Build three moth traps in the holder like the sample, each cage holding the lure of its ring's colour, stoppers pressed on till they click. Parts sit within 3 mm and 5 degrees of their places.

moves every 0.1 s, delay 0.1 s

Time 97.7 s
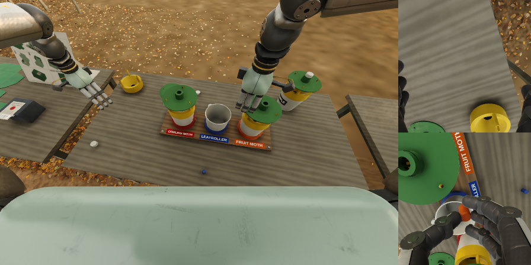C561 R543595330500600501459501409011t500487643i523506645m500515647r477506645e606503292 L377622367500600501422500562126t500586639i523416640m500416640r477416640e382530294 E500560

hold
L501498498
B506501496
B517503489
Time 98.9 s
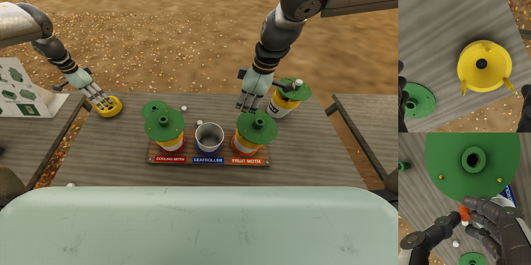C562 R543595329500600500459500409011t500486644i523506645m500515646r477506645e605503290 L377622366500600501422500562126t500586639i523416640m500416640r477416640e382530289 E500560

B514502490
hold
hold
hold
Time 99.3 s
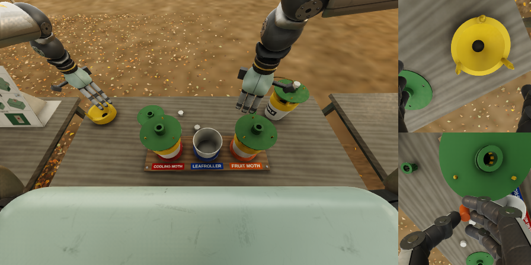C562 R543595329500600500459500409011t500486644i523506645m500515646r477506645e606502291 L377622366500600501422500562126t500586639i523416640m500416640r477416640e381530292 E500560

hold
hold
hold
hold
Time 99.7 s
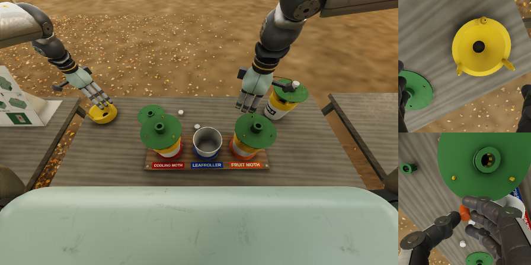C561 R543595330500600500459500409011t500486644i523506645m500515646r477506645e605503292 L377622367500600501422500562126t500586639i523416640m500416640r477416640e382530293 E500560

hold
hold
hold
R505497495499500501500 L495502499
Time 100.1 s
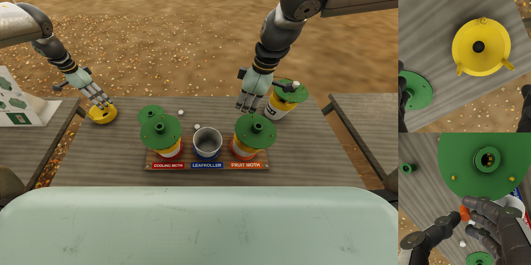C561 R543595330500600501459500409011t500486644i523506645m500515646r477506645e606503292 L377622366500600501422499562126t500586639i523416640m500416640r477416640e382530293 E500560

R509495489497500502500 L488505499
R513492483496500502500 L483506498
R516490479496500501500 L481506498e502512507
R517490479497500501500 L484505498e502513507
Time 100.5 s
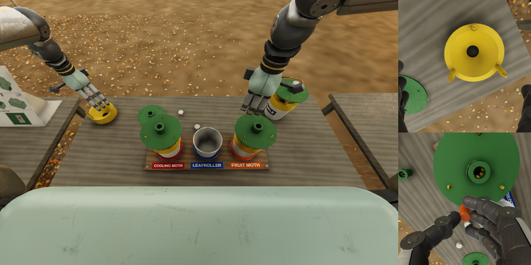C561 R547592324498600496459496409011t500486644i523506645m500515646r477506645e610503289 L371624366500600501422500562126t500586639i523416640m500416640r477416640e382531294 E500560

R517492479496500502500 L489504498500499500500
R516499480496500502500 L495502499
R514506483496500502500 L500499499500500501500
R509510489496500502500
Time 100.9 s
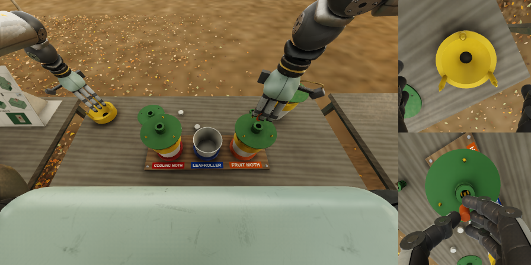C561 R554591316495599491460490409011t500486644i523506645m500515646r477506645e618505282 L366626366500600501421500561126t500586639i523416640m500416640r477416640e381535295 E500560

R504510496496500501500 L501499499
R501506499
hold
hold
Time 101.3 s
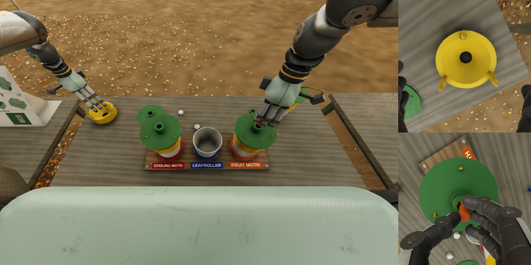C561 R555594314494599487460485410011t500486644i523506645m500515646r477506645e620508281 L366626366500600501421500562126t500586639i523416640m500416640r477416640e381535295 E500560

hold
R501501499502500500500 L501504499
R501504499 L501513499
R500506499 L501522499
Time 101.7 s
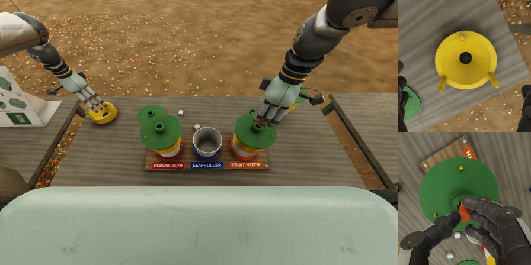C561 R555594315494599488460487409011t500486644i523506645m500515646r477506645e621508282 L366628366500600501421499562126t500586639i523416640m500416640r477416640e381535295 E500560

R500507499501500500500 L500528499500500499500
R500508499 L500532499e503523507
R501507498e500501502 L501534499t500498502i500501501m500501501r500501501e502527506
R501505499e499500502 L501529498t500494504i500504503m500505503r500505503
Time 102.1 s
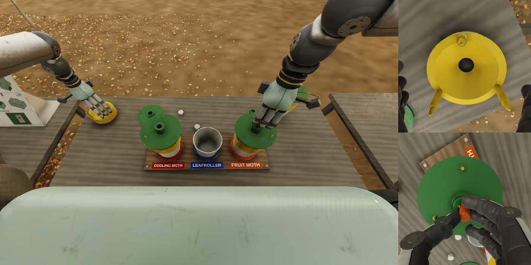C561 R555598314494599489460487409011t500486644i523506645m500515646r477506645e621510282 L366641366501600500421501562126t500586639i523416640m500416640r477416640e382542297 E500560

R501503499t500504499i500499500m500493498e499500502 L500523498t500491505i500508505m500508505r500508505
Rt500501500i500499500m500498499 L501514499t500489505i500510505m500511505r500511505
R501501499t500499500i500501500m500501500 L501507499t500488504i500512504m500511504r500512504
R501500499r500501500 L501503498t500491502i500511502m500511502r500511502
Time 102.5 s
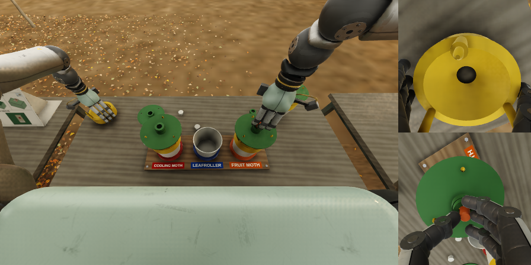C561 R555599314494599489460488409012t500485644i523505645m500515647r477506645e621510282 L366650367501600500421500562126t500577644i523424645m500425645r477425645e382549298 E500560

Rt500499500i500502500m500501500r500502500 Lt500506498i500510501m500510501r500509501
R500498499t500499500i500502500 Lt500509497i500505500m500500501
Rt500497500i500504500m500503500r500504500 Li500505500m500499501r500505500
Rt500493500i500510501m500506500r500510501 Li500499500r500504500
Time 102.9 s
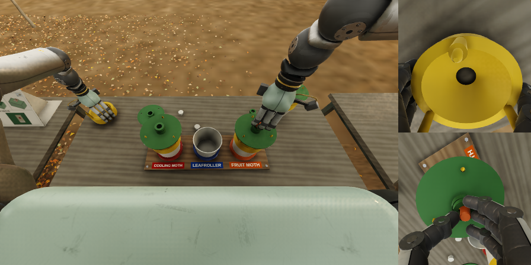C561 R555599314494599489460488409015t500484644i523507645m500517647r477508645e621510283 L366651366501600501421500562126t500581642i523435647m500430646r477435647e382550298 E500560

R501499499t500492500i500513501m500507500r500512501 Lt500492504i500501500m500504500r500499500
R501494498502500499500t500494500i500511501m500504500r500510501 Lt500486506i500502501m500506501r500500501
R500488498504500498500t500499501i500505501m500499500r500504501 L501498499t500483507i500506501m500507501r500503501
R499486498505500498500t500498501i500505501m500501500r500505501 Lr500507502
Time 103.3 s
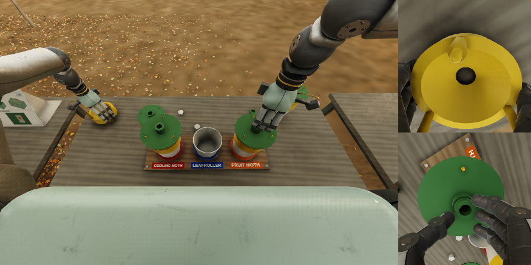C561 R555597314495599491460490409028t500477645i523520646m500523647r477519646e621509282 L366651366501600501421500562126t500578643i523434647m500431646r477434647e382550298 E500560

R498486498505500498500t500495500i500507500m500505500r500507500 Lt500489504i500508501m500508502
R496488499505500498500t500491500i500510500m500509500r500510500 Lt500490504i500509502r500508502
R495493500505500497500t500490500i500509500m500509500r500510500 Lm500509503
R496497500t500493500
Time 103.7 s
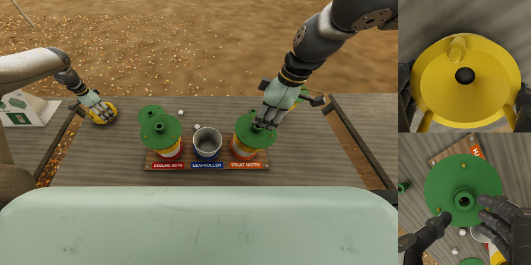C561 R554592314498600499459498409038t500472645i523527647m500528647r477527646e620506280 L366651367501600501421500562126t500577644i523435646m500430646r477435647e382550298 E500560

hold
R501499499
Ri500501500
hold
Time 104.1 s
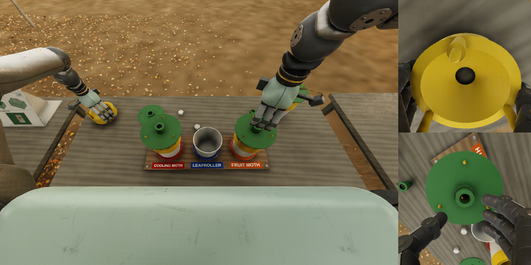C561 R553592315499600500459500409047t500467645i523531647m500532647r477532646e618504281 L366651367501600501421500562126t500577644i523435647m500431647r477435647e382550298 E500560

hold
R494502502500497500500
R487504506500493500500 Lt500491504i500508502
R480506511500491500500e479494518
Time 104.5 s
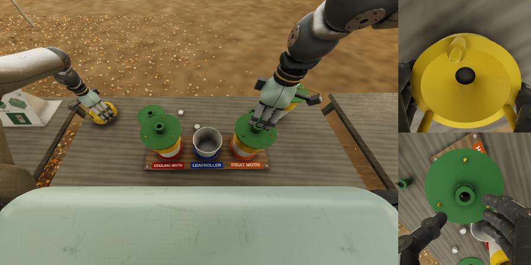C561 R551592316499600500462500407047t500467645i523532647m500532647r477532646e617504282 L366651367501600501421500562126t500577644i523435647m500431647r477435647e382550298 E500560

R473508514500491500500e472494523
R466511518500491500500e466497529
R460513522501490501500e460500532
R458513524501490501500 Li500507501m500507502r500506501
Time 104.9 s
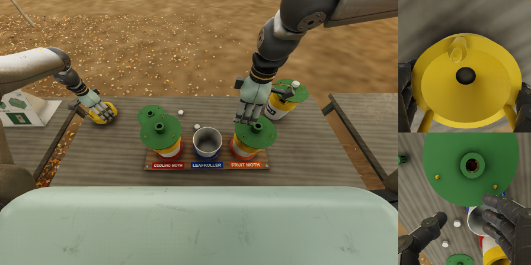C561 R538597323500600500476500403047t500467645i523532647m500532647r477532646e606502291 L366651367501600501421500562126t500579643i523435647m500431647r477436647e382550298 E500560

R458513523500491500500
R459515523500491500500
R460518522501491501500
R463523521501491501500e458512520
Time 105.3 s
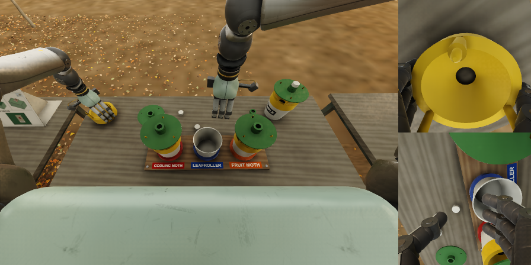C561 R520603334500600499490499401047t500467645i523532647m500532647r477532646e586504304 L367651366501600501421500562126t500579643i523435647m500431647r477435647e382550298 E500560

R465527519501490501500
R469532517501490500500
R474538515501491500500
R480543511501491501500
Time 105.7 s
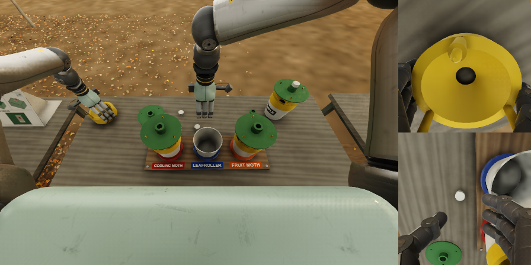C561 R505616342500600500505500400048t500467645i523532647m500532647r477532646e569510312 L367651366501600501421500562126t500579643i523435647m500431647r477436647e382550298 E500560

R486543507501491501500
R493537503500491500500
R496531501500491500500
R499521500501491501500
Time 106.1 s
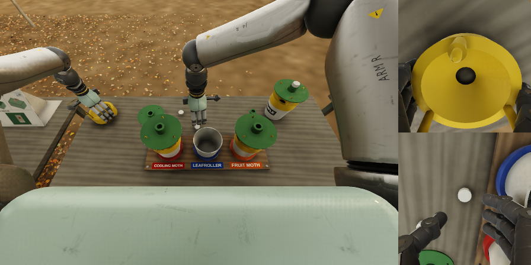C561 R499634345500600499518499402048t500467645i523532647m500532647r477532646e558522317 L367651366501600501421500562126t500579643i523435647m500431647r477436647e382550298 E500560

R500513499501492501500
R501506499500495500500
hold
hold
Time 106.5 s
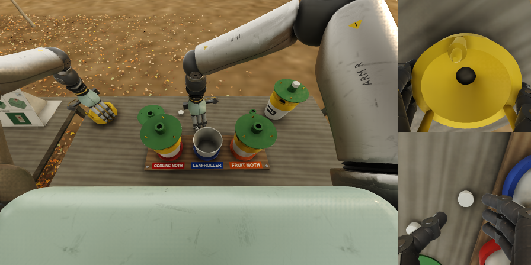C561 R498639345500600500528500404048t500467645i523532647m500532647r477532646e556526319 L367651366501600501421500562126t500579643i523435647m500431647r477436647e382550298 E500560

hold
R502505498501500501500e498503501 Lt500491504m500508502
R502512498e498506502
R502519499
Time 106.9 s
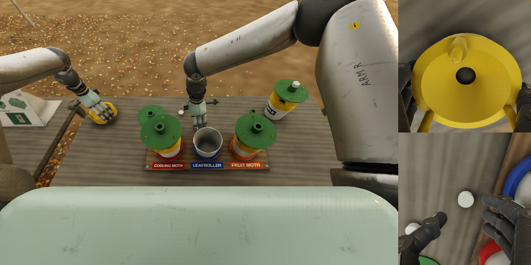C561 R498641345499600500528501404048t500467645i523532647m500532647r477532646e556526319 L367651366501600501421500562126t500579643i523435647m500431647r477436647e382550298 E500560

R501524499t500502500i500498500m500498500r500498500 L501498499
R501524499t500506500i500495500m500494500r500495500 L501494499
R501520499t500509500i500491500m500491500r500492500 L502488499
R501513499t500511500i500489500m500489500r500489500 L505480500500502500500
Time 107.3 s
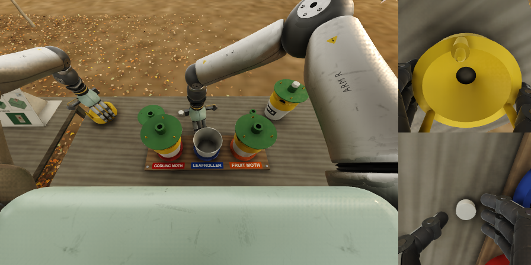C562 R499651345499600500528500404042t500469645i523529647m500529647r477529647e555533320 L367650366501600501421500562126t500579644i523436647m500432647r477436647e383549297 E500560

R501507498t500512500i500488500m500489500r500488500 L510473503500503500500
R501503498t500512500i500489500m500489500r500488500e500507501 L522470511500504501500
Rt500503499i500499500m500498500r500500499e501506501 L534473518500504501500
Rt500505497i500500499m500496498r500501499 L544479523500504500500
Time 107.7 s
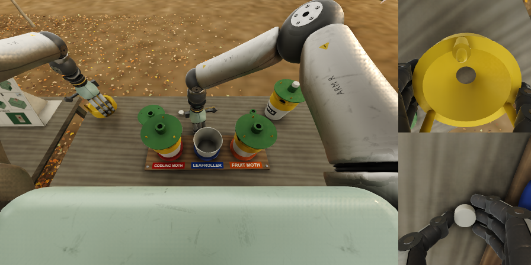C561 R499654345499600500528501404025t500479646i523516647m500521648r477516647e555536321 L373639370500600501424500565126t500579644i523436647m500432647r477436647e384544298 E500560

Rt500508496i500500499m500493497r500501499 L547485524500504500500
Ri500499499m500493497 L548490521499504500500
R501498499t500508497i500497499m500490497r500497499 L550492518500504500500
R501494499 L552492512500504500500
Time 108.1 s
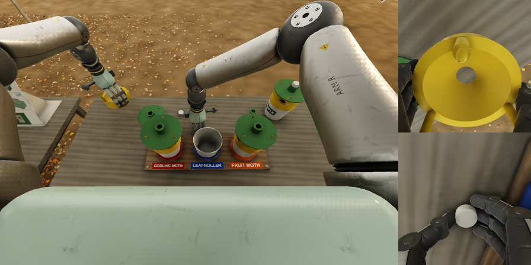C562 R498654345499600500528501404024t500481644i523517646m500523647r477518646e555537321 L393633380500600500428500570126t500579644i523436647m500432647r477436647e395541307 E500560

R502489499t500507498m500489497e504499500 L554491506500504500500
R506481503r500499500e509496500 L555490501500504500500
R512476509e511488498 L554490496500504500500
R522474518 L554490492501504500500
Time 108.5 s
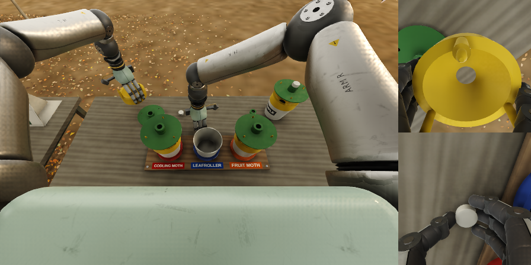C562 R500649346499600501528501404024t500481644i523515645m500523647r477516645e557535321 L416630383500600500433500574126t500579644i523436647m500432647r477436647e403540312 E500560

R531474525 L554491489500504499500e515490505
R538474527 L552490487500504499500e516488505
R543475524e528491495 L552490485500504500500e517491506
R545474517e534494494 L551491482500504500500e519488505
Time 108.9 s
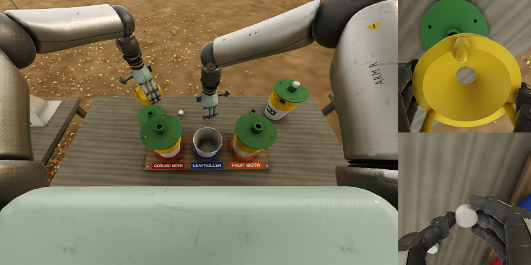C562 R514637357499600501528501404024t500481644i523514645m500523647r477516645e566527319 L439627379500600501437500578126t500579644i523436647m500432647r477436647e408535313 E500560

R546473511 L550490481500504500500e520488505
R548472505 L550490479500504500500e520492505
R548472500e536489486 L550490478500504499500e522494505
R548472497e538494484 L549490476500505499500e525488505
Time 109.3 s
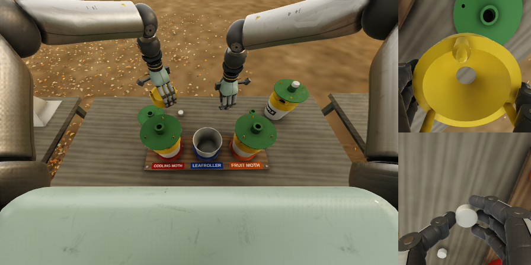C562 R534626362499600501528501404024t500481644i523514645m500523647r477516645e581521314 L461623371500600501442500582126t500579644i523436647m500432647r477436647e415530315 E500560

R548472494 L548490475500505500500e526486503
R546472489 L546491473500504500500
R545472483 L545491470500504500500
R540475476 L541491468500504500500
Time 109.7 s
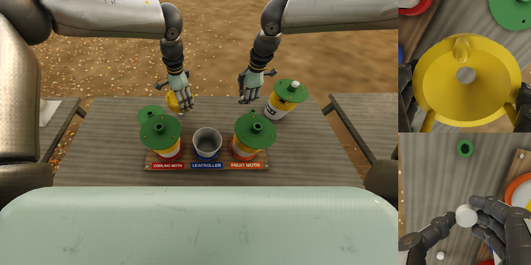C562 R554614359499600501528501404024t500481644i523514645m500523647r477516645e598517305 L481619360500600501448500585126t500579644i523436647m500432647r477436647e424524316 E500560

R536477472 L539491464499504499500e523486499
R529482473 L535491461499504499500e521484497
R523485477 L531491457500504500500e517490498
R515490484 L525494453500504500500e511495499
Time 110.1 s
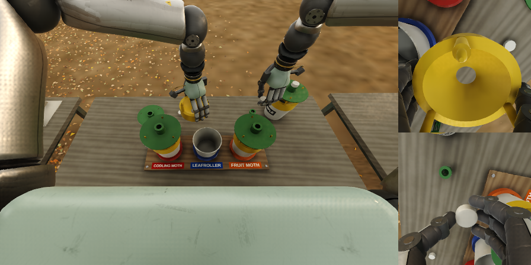C561 R569605348499600501528502404024t500481644i523514645m500523647r477516645e613513293 L498616344500600500453500588126t500579644i523436647m500432647r477436647e433519316 E500560

R508493490 L519494452500504499500e509494498
L516496451500504499500e509497499
R500499498 L515499452499504500500e512501501
Rt500506499m500488496 L513504459499504500500e513503502
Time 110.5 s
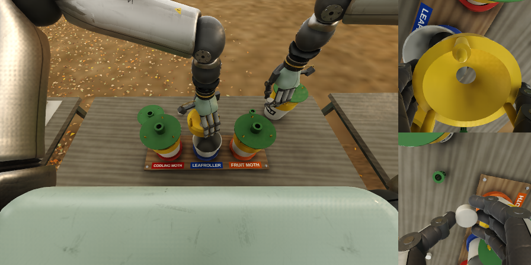C561 R573603345499600501528501404024t500481644i523514645m500523647r477516645e618512288 L507614323500600501458500591126t500579644i523436647m500432647r477436647e437517315 E500560

L509508471500504500500
R499499499 L504511484500504500500
L501510494499504499500
L499506499499503499500
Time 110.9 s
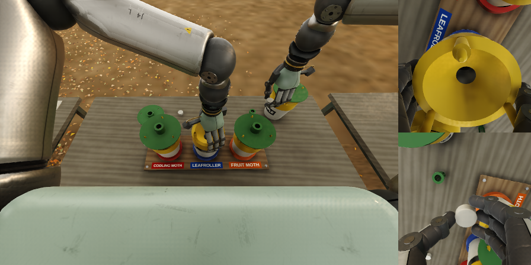C561 R573603345499600501528501404024t500480645i523514645m500522647r477516645e617512288 L511619313500600500464500593126t500579644i523436647m500432647r477436647e442519316 E500560

hold
L499499499
hold
hold
